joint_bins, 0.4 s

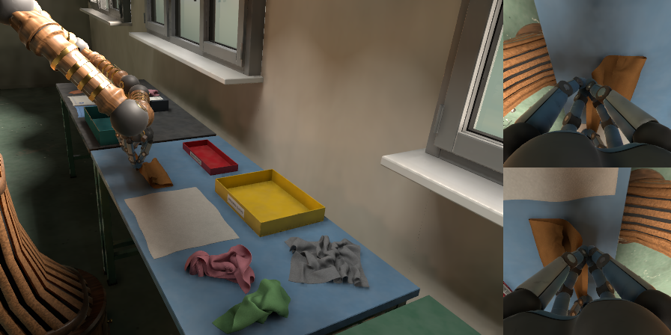R joints 46 50 -111 112 50 -90 -57, 461 -61 107, -8 1 -100, -66 75 6, 0, tips 0 -8 183, 9 2 183, -4 10 182, -16 2 178. L joints 49 59 -117 113 56 -83 -65, 472 127 106, -9 1 -100, 74 67 -6, 0, tips 0 8 183, 11 -2 182, -3 -8 183, -16 -2 178. Torso joints 547. Base. Camera 49 -1652 808, 48 78 -40, 87 -50 6

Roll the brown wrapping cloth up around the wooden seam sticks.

121 133 144 116 144 125 116 0 128 128 128 128 128 128 128 128 128 128 128 128 119 132 142 116 142 125 118 0 128 128 128 128 128 128 128 128 128 128 128 128 128 128 128 128
